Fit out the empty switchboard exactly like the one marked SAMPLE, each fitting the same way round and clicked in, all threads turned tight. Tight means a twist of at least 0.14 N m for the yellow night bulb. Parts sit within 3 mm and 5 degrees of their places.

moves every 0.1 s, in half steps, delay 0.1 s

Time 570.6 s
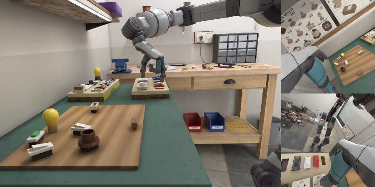C514 R511538488493600507577510437061t521503653i521613654m509554593e571461572 L500462354501600500600499493119t522514652i530370654m506370654e575477275

R433502381493542498500e436512438
R421502390493542498500e440512436
R409500398493540498500e443512433
R398500408494540500500e443512429
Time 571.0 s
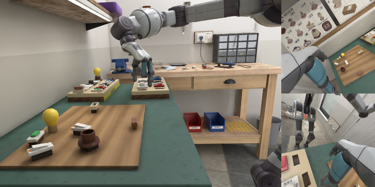C514 R499538466497600506558506419061t521503653i521613654m509554593e557462558 L500462354501600500600499493119t522514652i530370654m506370654e575477275

R391502417494540502500e447510427
R386502423494540502500e450510424
R385504430494540502500e457512424
R386510436494540502500e458516422
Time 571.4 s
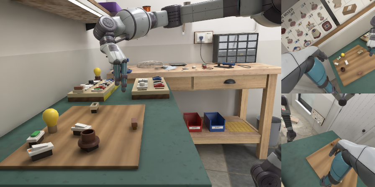C514 R473538446501600502529502404061t521503653i521613654m509554593e544464542 L500462354501600500600499493119t522514652i530370654m506370654e575477275

R398520445495536504500e467518429
R417526457495528504500e475520441
R446524472497518503500
R475522488499510504500
